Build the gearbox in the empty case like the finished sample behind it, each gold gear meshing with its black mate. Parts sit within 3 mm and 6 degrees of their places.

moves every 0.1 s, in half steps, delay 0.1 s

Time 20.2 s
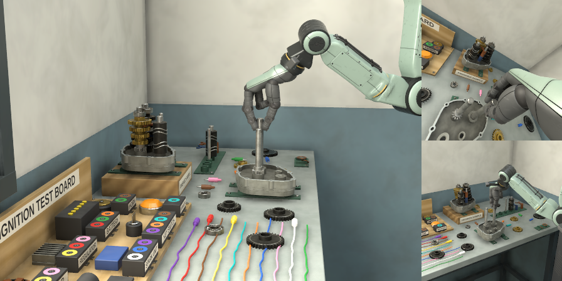C512 R533570635496600502414496551007t520542648i531566650m508570650r487551568e636553647

R502510500
hold
hold
hold
R500508500
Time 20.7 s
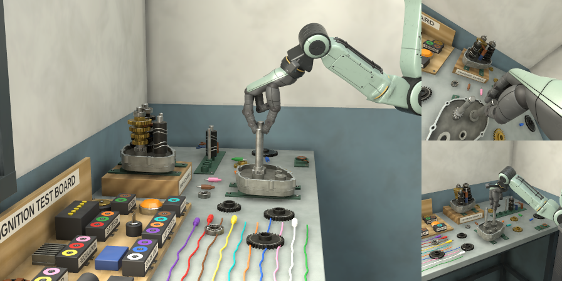C512 R533572635496600502414496551007t520542648i531566650m508570650r487551568e637553647

R498516500t501514496m500492496r500501499
R500512500
hold
hold
hold
R500502502t500507498i499496499m500496498
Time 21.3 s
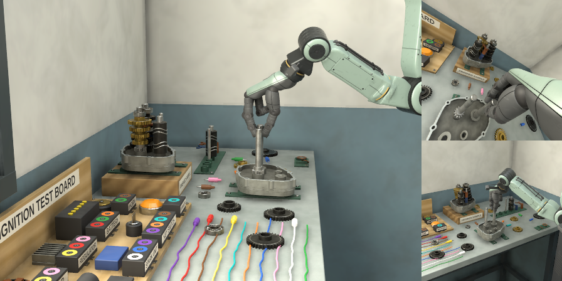C512 R533574635496600502414496551007t520542648i531566650m508570650r487552567e638553648

Rt500499500i500499500m500499500
Ri500501500m500501500
hold
Rt501500500i500502500m500501500
Rt500499500m500501500
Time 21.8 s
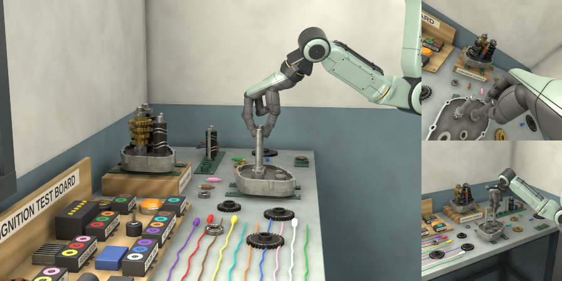C512 R533574635496600502414496551010t519540649i531567651m508572650r487552567e638553648

Rt500495500i500506500m500505500r500500501
Rt500490500i500513499m500510500r500498505
Ri500513499m500510500r500499506
Rt500496500i500508500m500505500r500499506
Rm501500500r500499506
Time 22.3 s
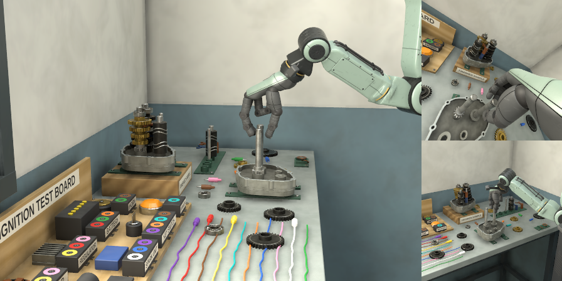C512 R533574635496600502414496551031t520531649i531580650m508582650r487550572e638553648

Rm500498500r500499505
Rr500498505
Rr500499503
hold
hold
R500482500t500497500i500503500m500504500
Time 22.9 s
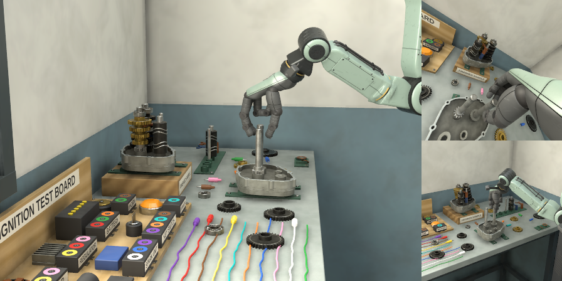C512 R533574635496600502414496551030t520531649i531581650m508581650r487548580e638553648

R500464502t500493500i500506500m500507500
R502452512t500490500i500509500m500510500
R505454528t500489500i500511500m500511500
R510484560500496498500t500489500i500511500m500511500
R515520589500494498500t500488500i500511500m500511500
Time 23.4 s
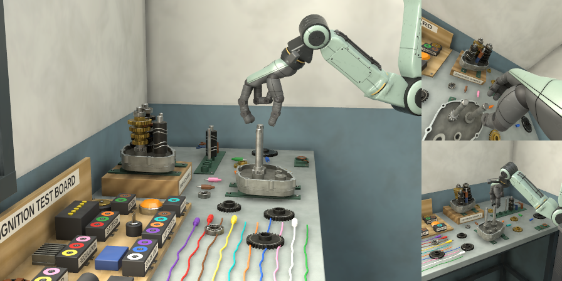C512 R533565638496600502414496551049t520522649i531590650m508591650r487548580e635553647

R519538601500494500500t500488500i500511500m500511500
R519538599500494500500t500488500i500511500m500511500
R519538595500494500500t500490500i500510500m500510500
R515536593500496500500t500493500
R515536591502496500500
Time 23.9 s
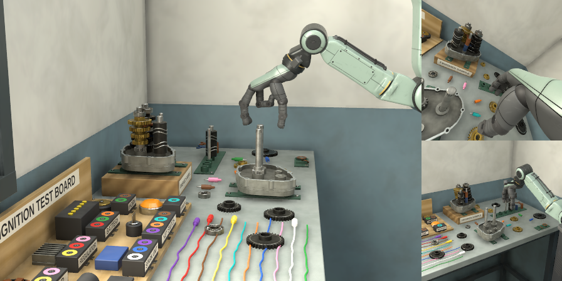C512 R538573663497600500411498545084t519504649i531608650m508608650r487548580e646552647

R517536591502494500500
R517538595502494498500
R517538595502496498500
R517538597500496500500
R517538599500494500500
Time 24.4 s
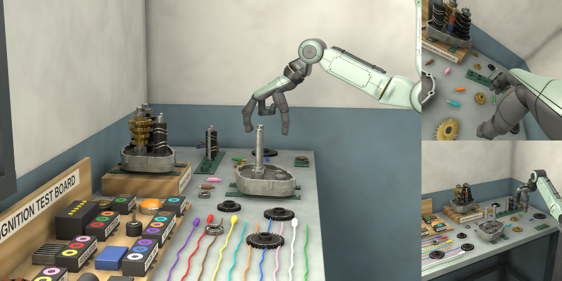C512 R542583689498600500409499540091t519501649i531611650m508611650r487548580e646552644

R517538601502494498500
R519538601502496498500
R517538601502496498500
R517538601502494498500
R517536591502494498500
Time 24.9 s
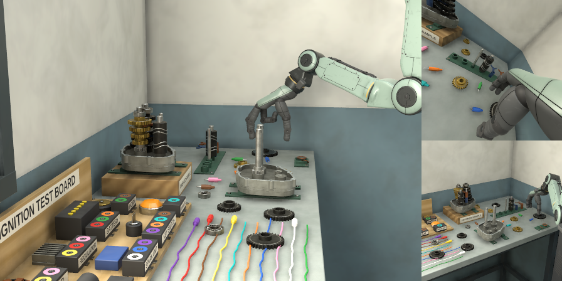C512 R547594716499600499406500535091t519501649i531611650m508611650r487548580e636553650

R513528574
R508518550500498500500
R503508522
hold
R500498498
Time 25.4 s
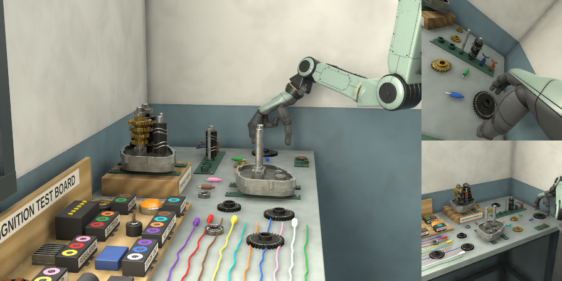C512 R550601733500600499405500532091t519501649i531611650m508611650r487548580e630552659

hold
R500500500
R498502502
R484506507
R470512513502502500500
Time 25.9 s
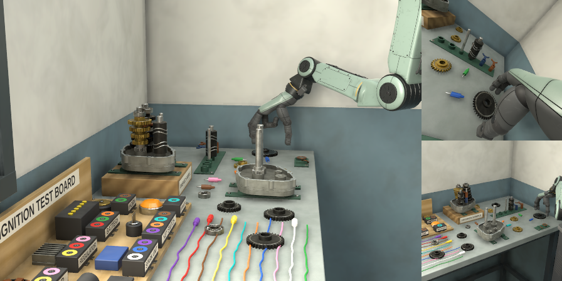C512 R550601733500600499405500532091t519501649i531611650m508611650r487548580e630552659

R476526511
R488540506
R498536502
R500524500
R502512500
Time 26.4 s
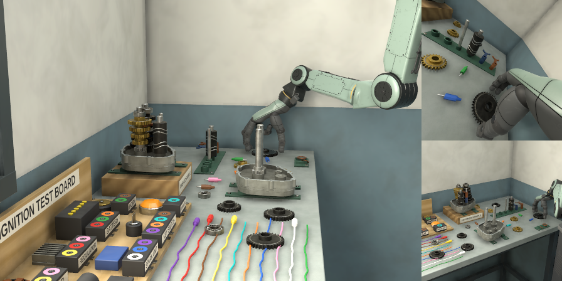C512 R545608736500600500406500533091t519501649i531611650m508611650r487548580e627551662

hold
hold
Rt500501500m500499500
Rt500505500i500497500m500495500
hold
Rt500505500m500495500
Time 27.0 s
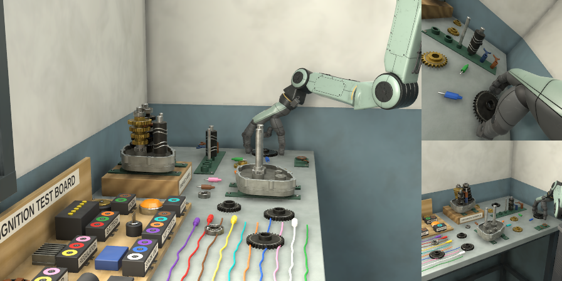C512 R545609736500600500406500533089t519502649i531610650m508610650r487548580e627551662

Rt500504500i500497500m500495500
Rt500499500m500495500
Ri500497500m500499500
Rt500508500i500498500m500497500
Rt502530498i499489500m500488498r500500497
Rt503549492i498479499m500478496r500500496
Rt504554489i498475498m499474495
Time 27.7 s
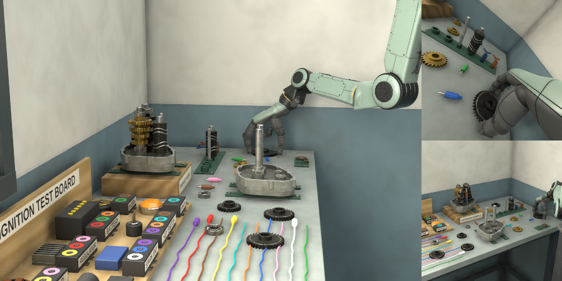C512 R545609736500600500406500533078t519508649i531606650m508605649r487549578e627551662

Rt505552487i498473497m500475495r500500497
R498512498t505544487i499479497m500475494r500500497
Rt505545486i499478497m500474494r500500497
Rr500501497
R500510496r500501497
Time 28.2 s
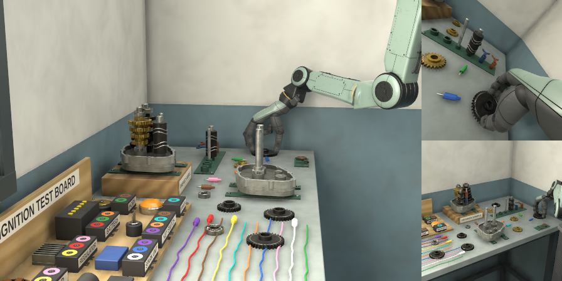C512 R545608736500600501406499533062t519518649i530597650m508601649r487549573e627551662

R500500496
R500482496r500501497
R498452494
R496426488
R495424456500498500500t505545486r500501498
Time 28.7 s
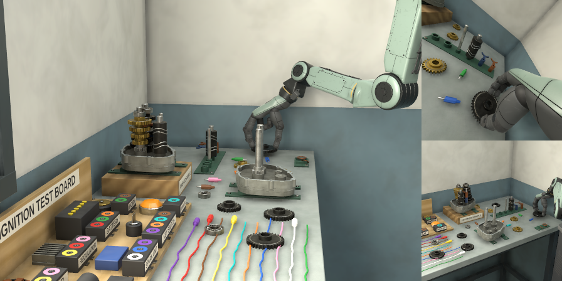C512 R545602735500600500406500533061t519519649i531597650m509601650r487550569e628551661

R491438422498494500500
R487452404498492500500
R487458400500494500500
R487460400500494500500
R487460400498492500500
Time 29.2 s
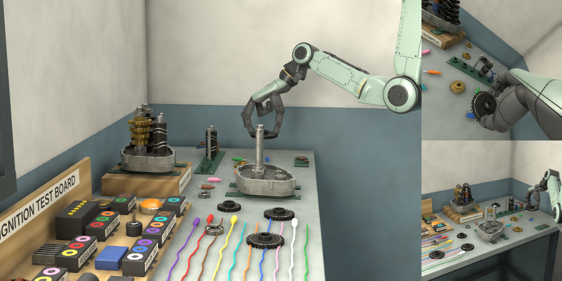C512 R542587712500600501404500528061t519519649i531597650m509601650r487551567e633552653

R487458400498492500500
R485458399498494500500
R485460399498494500500
R487460400498492500500
R487458400498492500500
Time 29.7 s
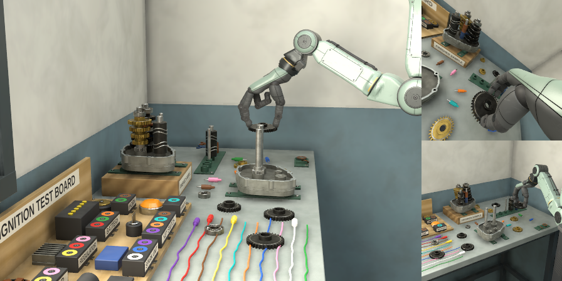C512 R539576685500600501403500522061t519519649i531597650m509601650r487551567e639553647

R487458400498492500500
R485458397498492500500
R485458397498492502500
R485458399498492502500
R485460401498494500500
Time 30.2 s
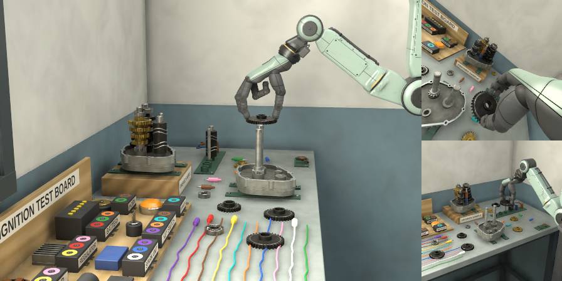C512 R535565657500600501401500515061t519519649i531597650m509601650r487551567e639553648

R487464406498494500500
R489472416498494500500
R492496444
R495516474498498500500
R500516492
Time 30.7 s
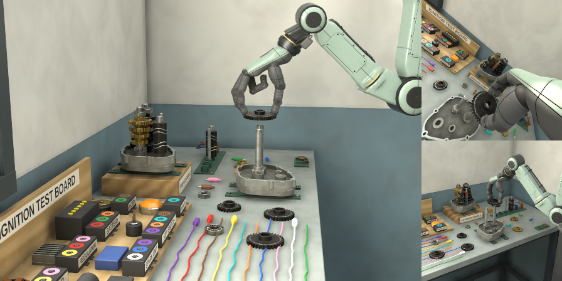C512 R532560636500600501401500511061t519519649i531597650m509601650r487551567e632552647

R502506500498498500500
hold
hold
R500498504496504502500
R502502508494506502500
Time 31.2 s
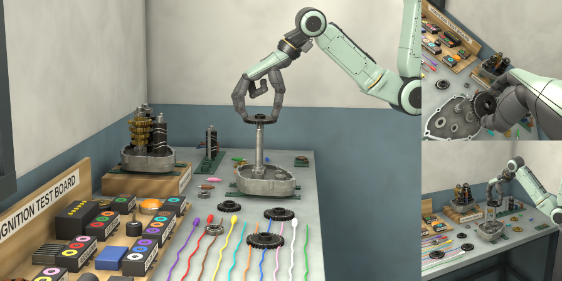C512 R532562636500600500401500511061t519519649i531597650m509601650r487551567e634553647

R502504506496504502500
R502506504498504500500
R502508502
R500510500500500500500
R500510500
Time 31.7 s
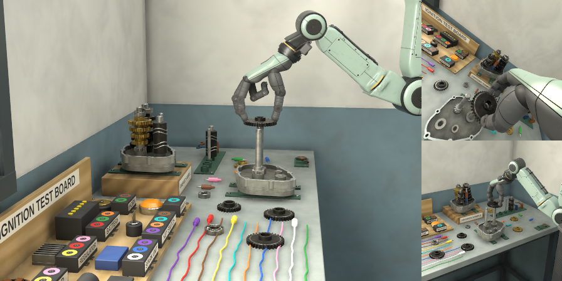C512 R533564637500600497401500514061t519519649i531597650m509601650r487551567e636553648

R500508500
R500504500
hold
hold
R500510500
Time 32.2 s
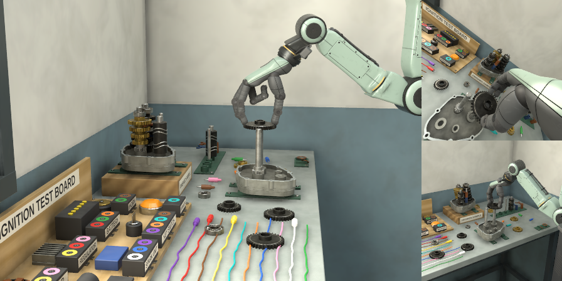C512 R533566637499600497401500514061t519519649i531597650m509601650r487551567e637553648

R502524500
R502540500
R502552500
R500560500
R500562500
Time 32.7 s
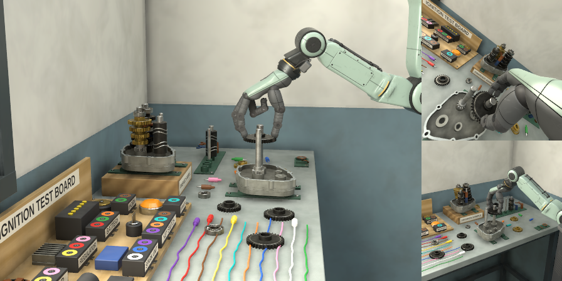C512 R533576637500600497401500514061t519519649i531597650m509601650r487551567e642553648

R500558500
R502554500
R502540500
R500526500
R500516500500498502500
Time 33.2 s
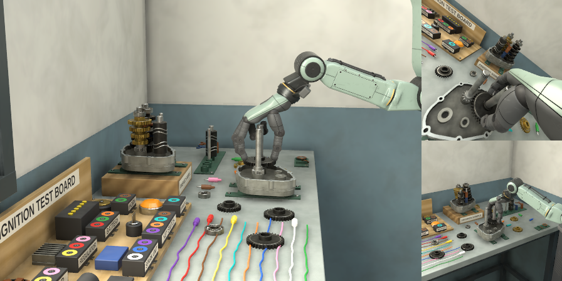C512 R533591637499600497401500514061t518519649i531597650m509601650r487551567e647552649

R500514500500496502500
hold
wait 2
R500502500t505544487i498480496
Rt503532493i498487498m499482496r500499503
Rt502506499i499501500m499497499r500497507
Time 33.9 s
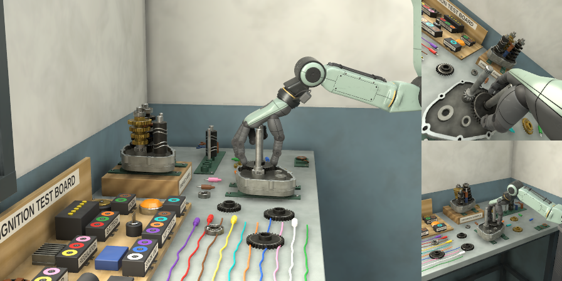C512 R533593637499600497401499512061t518519649i531597650m509600650r487551567e648552649

Rt501488500i500510500m500506500r500499509
Rt501484500i500512500m500508500r500500508
R500502500500500500500t501482499m500509500r500500506
Rt500487499i500503500m500504500
Rt500497500r500499502
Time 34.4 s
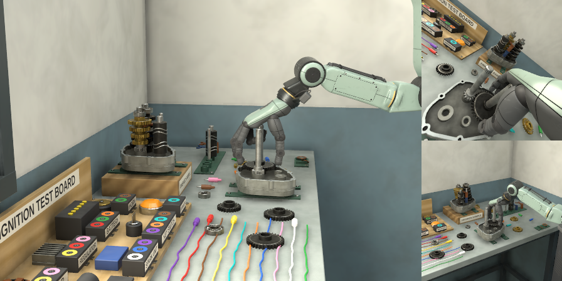C512 R533593637499600497401499512084t520505649i530608650m508608650r487549578e648552649

Rt500502500m500499500
Rt500504500
Rt500503500
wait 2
R500478500
R500454500
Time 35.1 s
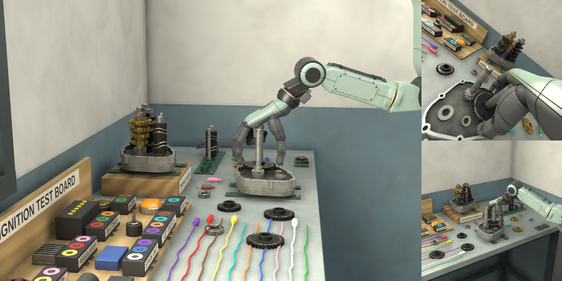C512 R533594637499600497401499512085t520504649i531608650m508608650r487548580e648552649

R498430500
R500412500
R500402500
R498404500
R486428506
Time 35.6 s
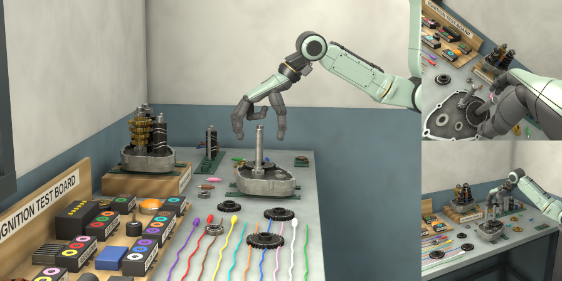C512 R533574637498600497401499512085t520504649i531608650m508608650r487548580e642553648

R478456511
R484480509
R494494504
hold
hold
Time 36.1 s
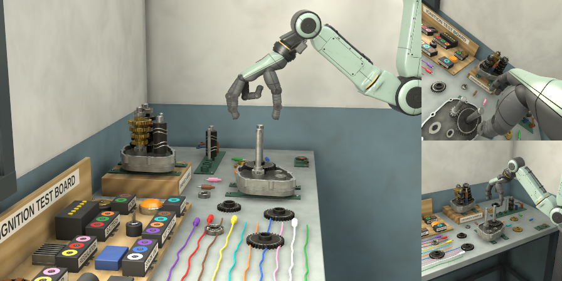C512 R529563638499600497401499512085t520504649i531608650m508608650r487548580e633553647

Ri500500499
Rt520511502i501510498m500505501r500500501
Rt551537494i502526493m500520501r500499519
Rt566567475i503546481m499547493r496531556
Rt546587453i502546475m498557482r492592556
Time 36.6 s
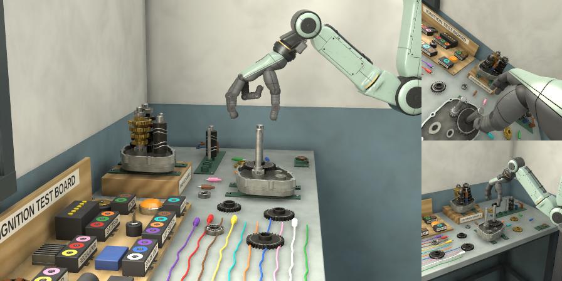C512 R529563638499600497401499512083t542515650i531619648m508615651r487547584e633553647

Rt498589444i502533477m498546478r492617520
Rt480559460i501517485r495590485
Rt481526483i500506495m499512489r499538479
Rt495500502i496489511m499498502r499511490
Rt498481513i489453530m499457521r501477514
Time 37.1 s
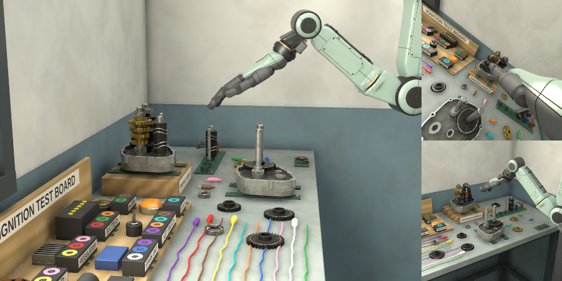C512 R529563638499600497401499512031t573623588i534669619m506677628r478666624e633553647

Rt487465517i490415532m500397508r504420517
Rt472451510i494408516m502387465r508387480
Rt463449496i498439502m503424444r507413446
Rt472464492m502474458r505461442
Rt482480494
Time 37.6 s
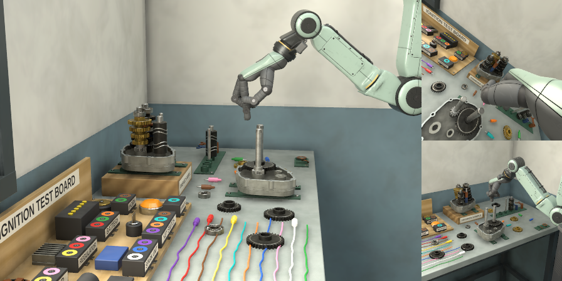C512 R530563638499600497401499512000t546574604i523569652m507557608r485555610e633553647

Rt492496497i501496499m500499493r501499490
R496502502t498498499
R478512513500500502500t498498498i500496499r500500499
R453522524502498506500i500496499
R433532536502498510500i500496499
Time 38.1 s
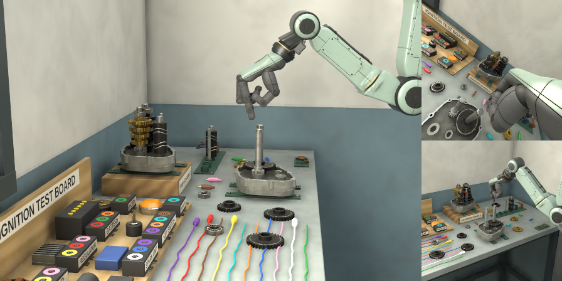C512 R528564639498600497401499512000t529554598i523561650m508553590r487549580e632552647

R420540543502498512500
R414542547504498512500
R414542547504498514500
R414542545502498514500
R414542547504498514500
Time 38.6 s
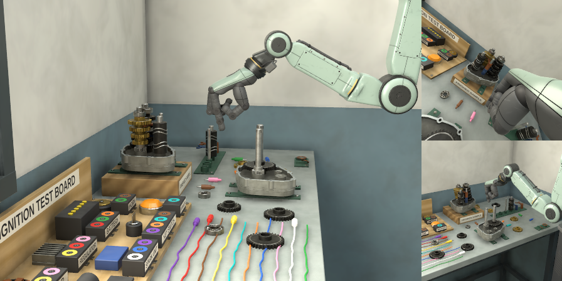C512 R506574651489599498401489510000t527553596i523557649m508552590r487549580e623551649

R414544547504498514500
R414544547501498516500
R414542547501498516500
R414542545504498514500
R416540543504498514500
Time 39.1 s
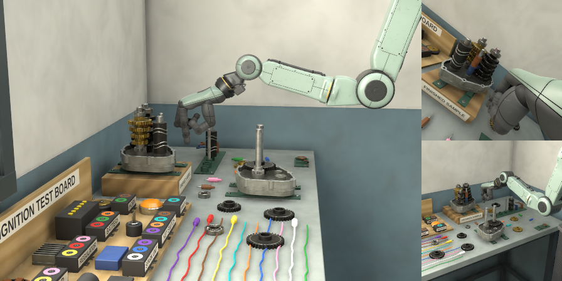C512 R482586664478597499403478507000t527553596i523557649m508552590r487549580e609548653

R420540543504500514500
R429536540502500512500
R435532536502498512500
R439528532502498510500
R445526528502498510500
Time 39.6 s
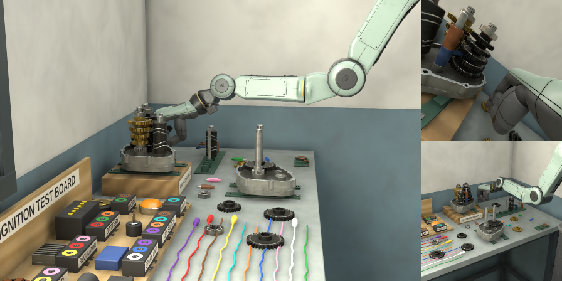C512 R461596675468595501406468505000t527553596i523558649m508552590r487549580e591541659

R453522524502498508500
R471516517502500506500
hold
hold
hold
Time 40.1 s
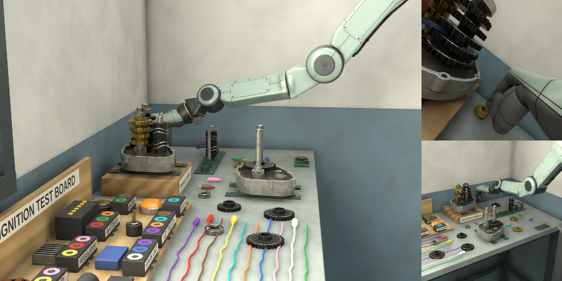C512 R450602681463593501407463504000t527553596i523557649m508552590r487549580e579533663

hold
hold
R500516500
R500528502
R500528502
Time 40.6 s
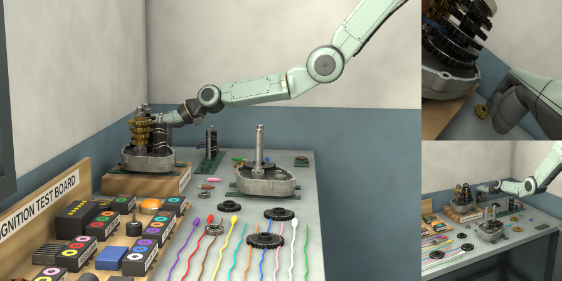C512 R451603680462593501408462504000t527553596i523557649m508552590r487549580e579533663

R500520500
R502512500
hold
hold
hold
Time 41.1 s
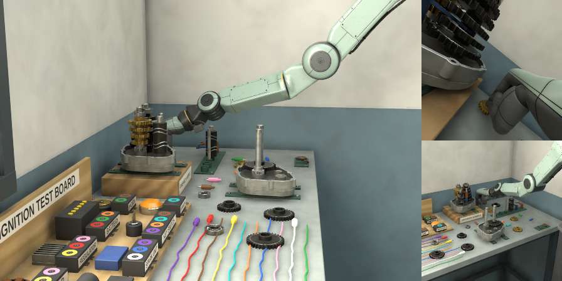C512 R451607681462592502408462504000t527553596i523559649m508552590r487549580e576530664

R514506486i500498499
R529506475
R533502475i501497499
R525496481i500501500
R512484490i500501500
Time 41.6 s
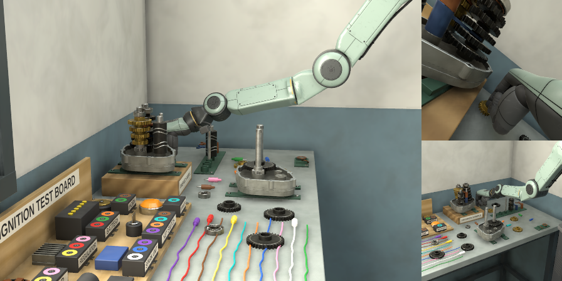C512 R456607677462593502408462504000t527553596i523558649m508552590r487549580e583536661

R504472498500502498500i500498500
R498472504496508488500i500499500
R496480508493514480500
R492488512491520476500
R494496512489522472500
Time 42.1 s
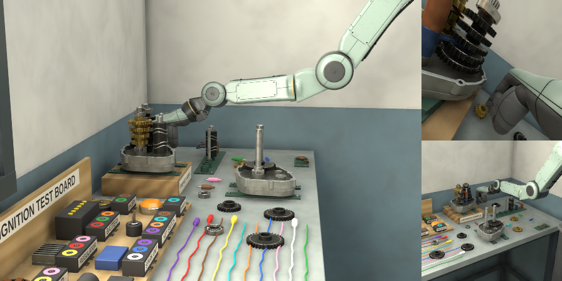C512 R456601677472596500405472513000t527553596i523558649m508552590r487549580e585537660

R494500512487522472500
R494502512487520474500
R496500512489516478500
R496498510491512484500
R498500504496508492500
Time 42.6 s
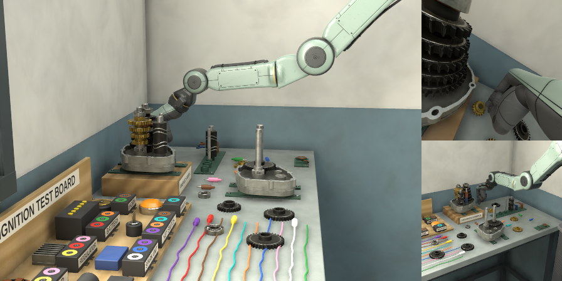C512 R456602680494600492405497532000t527553596i523558649m508552590r487549580e572527662

R500500500
R502500498500500500500
R500498500
hold
hold
Rt499501509i498510503
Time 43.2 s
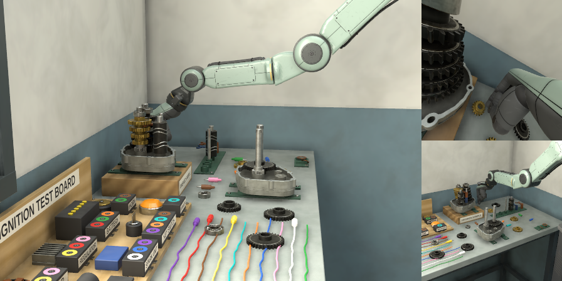C512 R456602680496600491406500534000t527553596i523558649m508552590r487549580e570525662

Rt497491534i497532505
Rt494462550i496553502
Rt493440541i498555497
Rt495446519i499540495
Rt498467500i500521495
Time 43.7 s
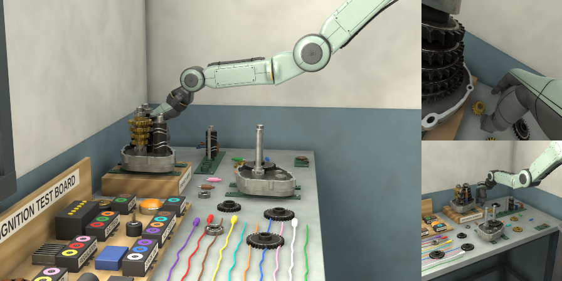C512 R456602680496600491406500534055t520508650i519613652m508552590r487549580e570525662

Rt500487497
hold
R504498500t500505501i501498501
R520490505500506498500t500510501i500495501
R542480511502514498500t500513501i500492502
